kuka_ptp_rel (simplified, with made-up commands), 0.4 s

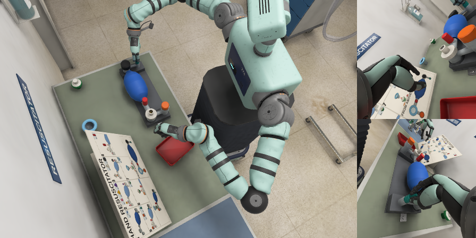R joints 31 70 -21 103 124 -78 -25, 459 -287 93, 3 6 -100, 33 94 7, 0, tips 12 33 104, 20 47 105, 5 39 102. L joints 51 68 -53 136 40 -64 72, 462 127 137, 40 -11 -91, -74 55 -39, 13, tips 13 -22 105, 13 -57 105, 6 -37 62. Torso joints 235. Base. Camera 575 465 1156, -19 -34 -92, -95 30 8

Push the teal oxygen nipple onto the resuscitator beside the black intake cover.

R: PTP_REL {A1 -0.08, A2 1.75, A3 0.91, A4 2.09, A5 0.03, A6 0.82, A7 2.17}
R: GRIP(0.2)
R: SET_thumb({thumb_x -1.6, thumb_y -10.5, thumb_z 3.2})
R: SET_index({index_x 1.3, index_y 6.0, index_z 1.5})
L: PTP_REL {A1 -0.25, A2 0.32, A3 0.19, A4 0.56, A5 -0.17, A6 -0.15, A7 0.28}
L: GRIP(12.7)
